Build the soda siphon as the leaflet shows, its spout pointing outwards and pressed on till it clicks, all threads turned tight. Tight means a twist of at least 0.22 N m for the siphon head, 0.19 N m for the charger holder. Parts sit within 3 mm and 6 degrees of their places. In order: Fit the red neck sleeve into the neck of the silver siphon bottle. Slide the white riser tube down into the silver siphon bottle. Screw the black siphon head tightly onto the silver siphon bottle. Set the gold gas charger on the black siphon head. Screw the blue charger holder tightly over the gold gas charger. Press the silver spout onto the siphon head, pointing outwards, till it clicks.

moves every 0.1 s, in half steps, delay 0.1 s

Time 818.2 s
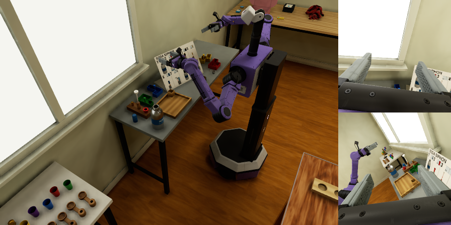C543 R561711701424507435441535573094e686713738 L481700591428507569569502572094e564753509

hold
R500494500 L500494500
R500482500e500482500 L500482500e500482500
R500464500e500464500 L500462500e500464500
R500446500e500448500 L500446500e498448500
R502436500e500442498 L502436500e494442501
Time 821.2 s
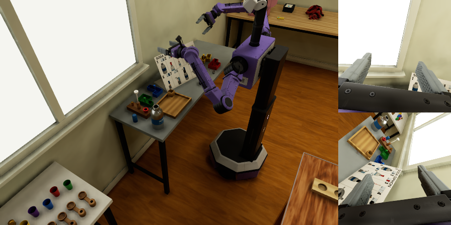C543 R547705699432545442456412483094e667687738 L481682591428507569569502572094e564735509

R482516502578456538500
R484516502576456538500
R484516502575454536500
R482516502575452534500
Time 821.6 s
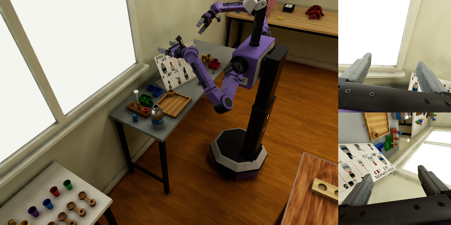C543 R545708699435554447483422440094e664686738 L481682591428507569569502572094e564735509

R482514504575450532500e468502500
R482514502575448532500
R482514504573446531500
R482514504573444531500
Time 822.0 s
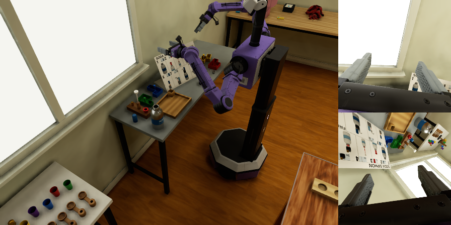C543 R542710699437564455519456412094e658686737 L481682591428507569569502572094e564735509

R482514504572444529500
R480514505572442527500
R480514505572442525500
R480514505572440523500
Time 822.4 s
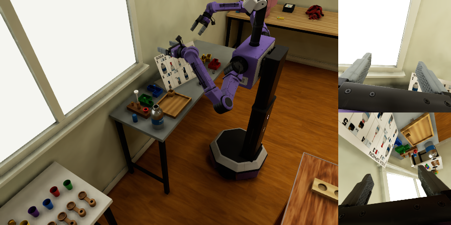C543 R538713700440571463554502416094e653686737 L481682591428507569569502572094e564735509

R481514507572440523500e467506496
R480514505571438521500e467510498
R479514507571438519500
R479514507571436517500
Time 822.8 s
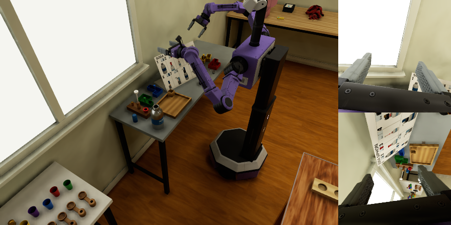C543 R535715701441576473576541450094e648687736 L481682591428507569569502572094e564734509

R479514507570436513500
R478516505568434511500
R476516505568434511500
R476516505570434509500
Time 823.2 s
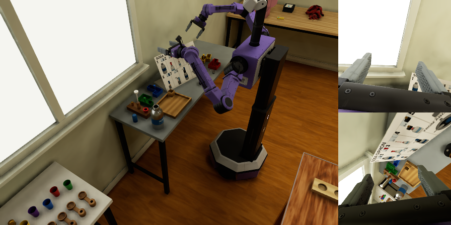C543 R531718702443580484581558503094e642688735 L481682591428507569569502572094e564734509

R476516505570434507500e466510490
R474518505571434505500e464512491
R474520505569432501500e464514491
R473522506568434499500e466512488
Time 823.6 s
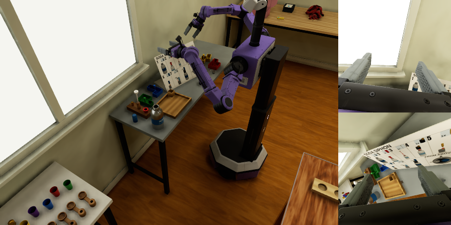C543 R526721703443582497563546563094e635690733 L481682591428507569569502572094e564734509

R472524504566436497500e466512488
R474524501562440498500
R478522501552450497500
R484520500538462497500
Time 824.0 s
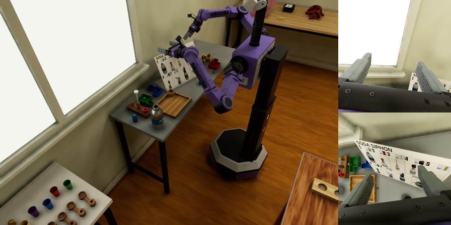C543 R522725704444583506536517592094e630691731 L481682591428507569569502572094e564734509

R490512501522478497500
hold
hold
hold
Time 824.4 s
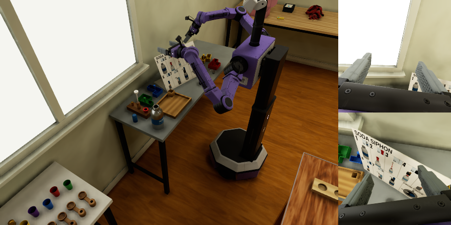C543 R520728704444582511520500598094e627692730 L481682591428507569569502572094e564734509

hold
B500500496
B500500490
B500500482
B499500475
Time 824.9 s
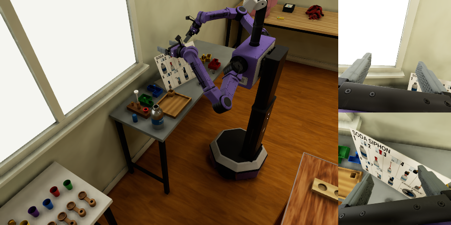C543 R521728706444582512522500598094e629692730 L481682594429507570570502571094e563734510

L501498504 B499500468
R502498502 B499500462
B500500455
R502500502 L500500502 B499500449
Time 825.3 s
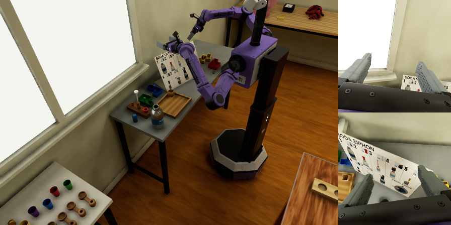C543 R532727717446582518532500595094e640692731 L480682610437507577577502563094e553734517

L501500504 B499500444
B499500439
B499500434
R502500502 B499500429
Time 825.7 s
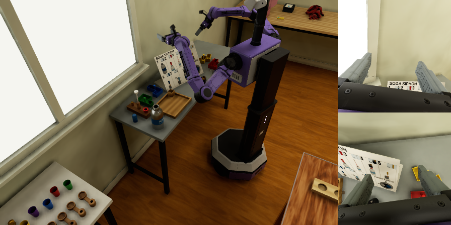C543 R552728735450582527548500588094e660692729 L482682639451507587587502549094e539734533

B499500426
L502500502 B499500423
B498500420
B498500417
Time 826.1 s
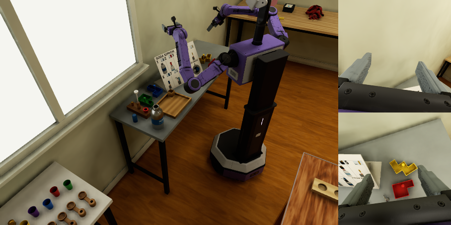C543 R586728753458582539569500573094e692692719 L494682678475507597597502525094e520734564

B498500416
B499500416
B499500416
B499500416
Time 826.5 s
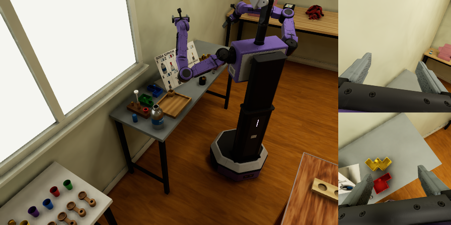C543 R619728761468582547583500556094e711692707 L513682709497507600600502503094e513734588

B498500417
R502498498502502500500 B498500419
B499500421
B499500424
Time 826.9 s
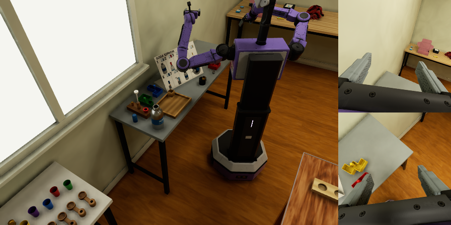C543 R656728762481582554594500533094e732692686 L540682737522507597598502478094e511734620

B499500428
B498500432
B499500436
R498498498 B499500441
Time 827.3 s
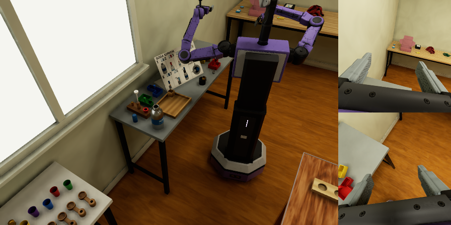C543 R688728755493582557599500512094e746692664 L569682755542507591591502458094e516734648

B499500447
L498500500 B499500454
R498500500 B499500460
L496500499 B499500466
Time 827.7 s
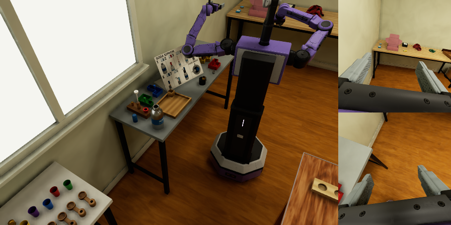C543 R709728746502582558600500497094e753692646 L592682764555507583583502444094e524734667

B500500472
R498500500 B500500480
B500500487
R496500503498498500500 L496500501
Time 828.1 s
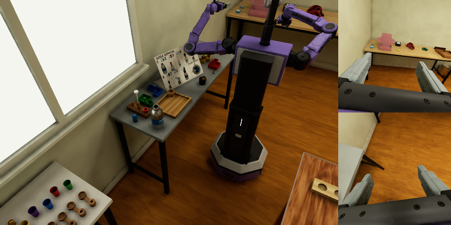C543 R719728740506582557599500489094e756692636 L604682767562507579579502438094e529734677

B497500499
B490500501
B482500501
B475500501
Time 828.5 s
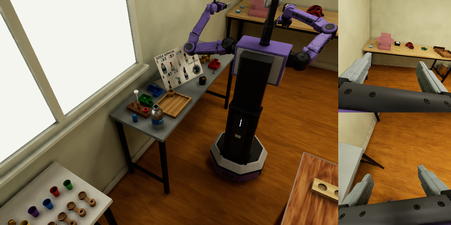C543 R718728738506582556599500489094e755692634 L603682766562507578578502438094e529734676

R497496492502500500500 B467500501
B460500500
R499498496 B454500501
B448500501
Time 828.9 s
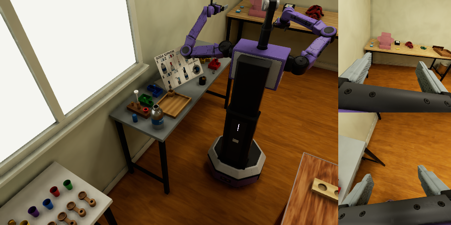C543 R710728725506582557599500490094e748692622 L595682753562507578578502438094e521734664

B443500501
B438500501
B435500502
B432500502
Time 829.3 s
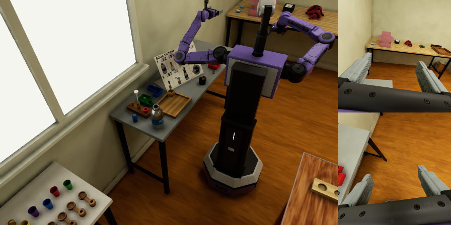C543 R694728700506582557600500490094e731692596 L579682727561507579579502438094e505734637

B430500502
B428500503
B428500503
B429500502
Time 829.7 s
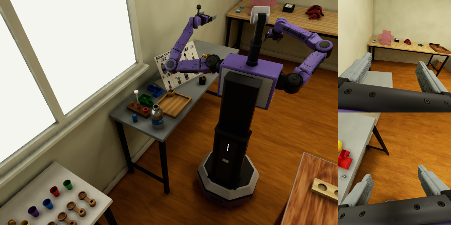C543 R680728677505582557600500491094e719692576 L564682704561507579579502439094e493734617

B431500502
B434500502
B437500502
B441500502
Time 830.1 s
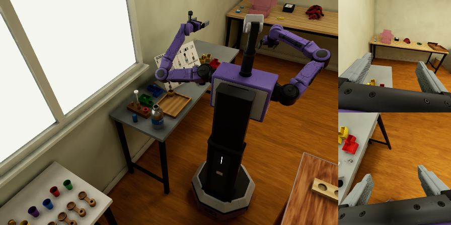C543 R664727652505582557600500491094e704692551 L548681678560507579579502439094e477734590

B446500502
B452500501
B458500501
B464500501
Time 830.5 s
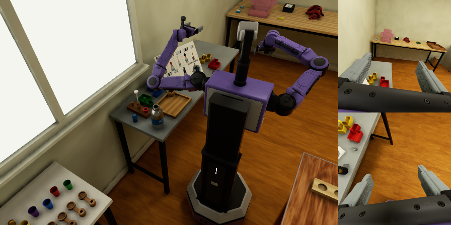C543 R652727632505582557600500492094e692692531 L536681658560507580580502440094e465734569

B471500501
B479500501
B488500500
B495500500
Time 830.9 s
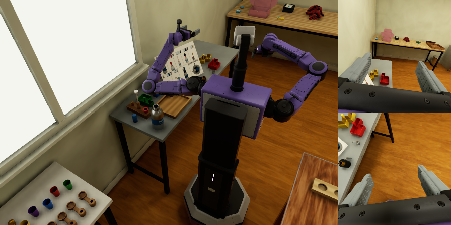C543 R645727623505582557600500492094e685692520 L529681647560507580580502440094e458734557

B499500503
B501500508
B502500515
B502500521
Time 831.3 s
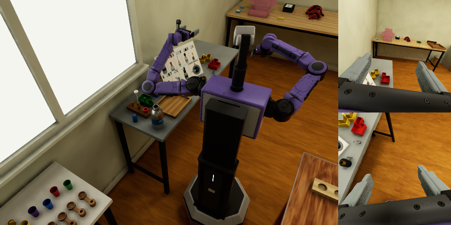C543 R643728625503582557600500494094e684692522 L527682647558507581581502442094e456734554

B501500527
R498500500 L498500498 B501500533
R498500500 B502500539
B503500544
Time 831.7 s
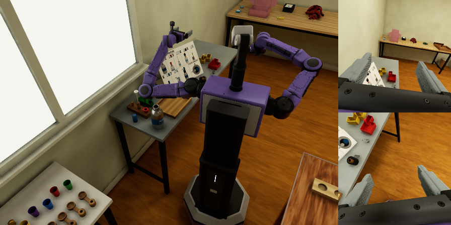C543 R632728630499582557600500502094e682692529 L514682643551507586586502448094e452734546

R498500502 L498500500 B503500549
B504500554
B504500559
B504500563
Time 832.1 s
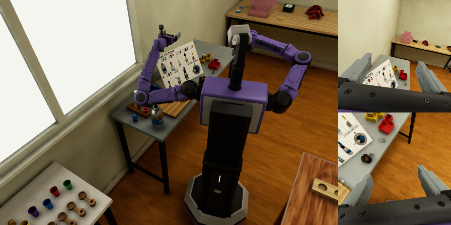C543 R611728640490582556598500517094e676692547 L492682634538507592592502462094e446735530

B504500567
B504500571
L500500498 B504500574
R498498498 B505500577
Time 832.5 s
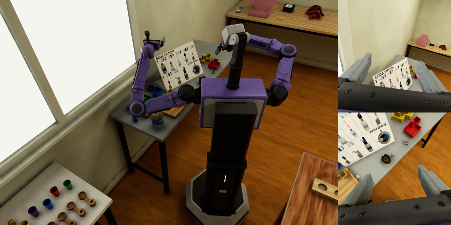C543 R580728646478582553593500537094e663692568 L465682616518507598598502482094e442735506

B505500579
L500500498 B505500582
B505500584
B506500585
